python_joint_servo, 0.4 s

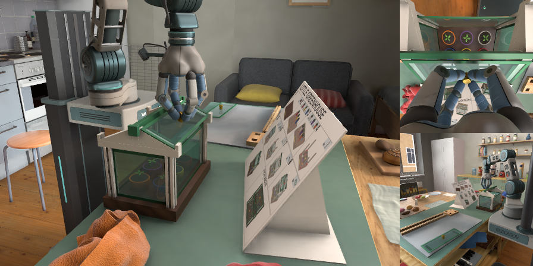R joints 68 -43 17 91 0 72 -75, 480 -323 1014, 0 0 -100, 65 76 0, 17, tips 0 -17 156, 18 0 156, 0 19 157, -18 0 157. Torso joints 578. Base. Camera 795 -989 1234, -35 87 -35, 93 38 1
arm.servo_j([1.186, -0.747, 0.303, 1.580, 0.006, 1.260, -1.313])
arm.gripper.move(0.017)
arm.move_thumb(0.000, -0.017, 0.156)
arm.move_index(0.018, 0.000, 0.156)
arm.move_middle(0.000, 0.019, 0.157)
arm.move_ring(-0.018, 0.000, 0.157)
torso.move(0.578)
base.move(0.000, 0.000, 0.000)

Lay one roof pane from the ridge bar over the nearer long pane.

arm.servo_j([1.179, -0.740, 0.302, 1.564, 0.003, 1.274, -1.310])
arm.gripper.move(0.031)
arm.move_thumb(0.000, -0.026, 0.157)
arm.move_index(0.030, 0.000, 0.159)
arm.move_middle(0.000, 0.024, 0.156)
arm.move_ring(-0.023, 0.000, 0.156)
